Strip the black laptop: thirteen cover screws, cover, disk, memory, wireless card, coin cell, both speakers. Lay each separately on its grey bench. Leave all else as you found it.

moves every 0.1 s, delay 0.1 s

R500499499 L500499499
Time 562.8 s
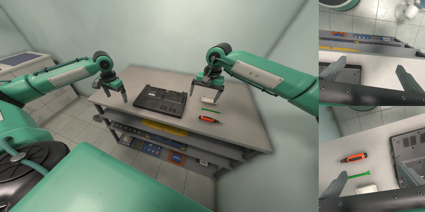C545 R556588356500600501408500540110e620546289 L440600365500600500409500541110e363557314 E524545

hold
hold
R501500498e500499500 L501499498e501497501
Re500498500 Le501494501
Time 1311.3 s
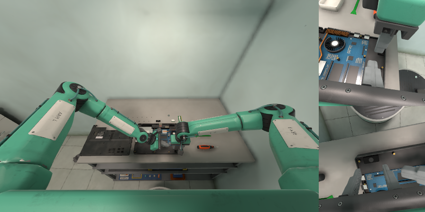C546 R531674325500600501400500499046e616582316 L516674326575566501501500400000e412568329 E500546

R500518499e494507501 L499516500
R499516499 L499516499
R499511499 L499513499
R500507499 L500510498
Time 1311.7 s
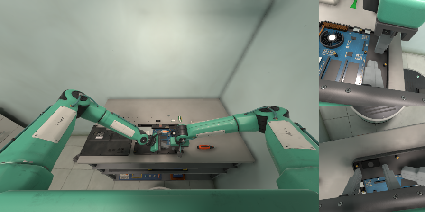C546 R531681325500600501400500498046e614585316 L516681326575566501501500400000e410576327 E500546

R500505499 L500507498
L500507498
L499508498
hold
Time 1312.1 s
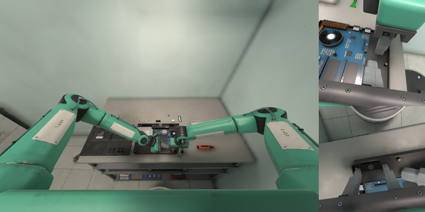C546 R531682326500600501400500498046e614586316 L516681327576565501501501400000e409580326 E500546

R500500500500500500495
hold
R500499500500500500495
hold
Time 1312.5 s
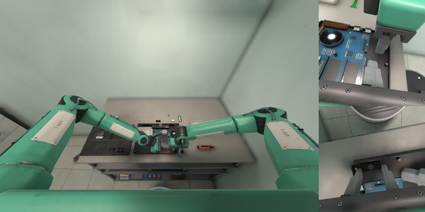C546 R531682326500600501400500498039e614586316 L516681327576565501501501400000e408580325 E500546

R500499500500500500495
hold
R500499500500500500495
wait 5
R500498500
R500497500
R500495500 L499509497
R500492500 L499510497
R500489500 L498511497
R500489499
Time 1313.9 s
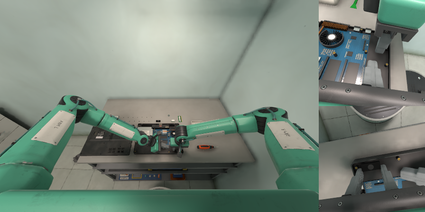C546 R531680326500600501400500499038e615585316 L516681327577564501501501400000e408581325 E500546

R500492498 L498512497
R500491500
R500488500 L498511497
R500485500 L498509497
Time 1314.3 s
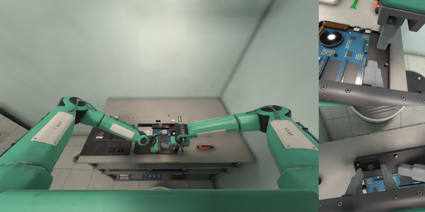C546 R531676326500600501400500498038e616583317 L516681327577564501501501400000e407581325 E500546

R499486500 L498507497
R499491500 L499505497
R500495499 L499503498
L499502498
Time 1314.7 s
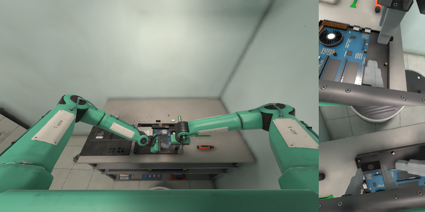C546 R531672326500600501400500498038e616580316 L516681327576565501501500400000e409579326 E500546

hold
hold
R498499507 L499497498
R495499517 L498490499
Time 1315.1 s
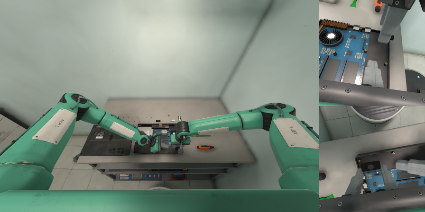C546 R531672327500600501400500498038e616580317 L515681326575566501501500400000e410577326 E500546

R491499531 L493477502
R488500543 L485467505500500500540
R486499550 L475462509500500500540
R485499554 L466461513500501500540
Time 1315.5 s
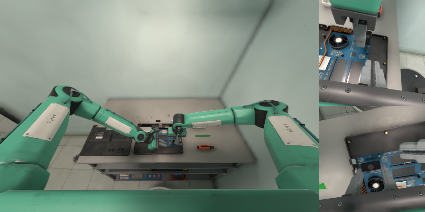C546 R526672343500600500400500498038e608579321 L509669329575566501501500400028e401567325 E500546

R485499555 L458467517500501500540
R485499554 L452474518500500500540
R485499555 L449477519500500500540
R487501553 L450479520500500499524
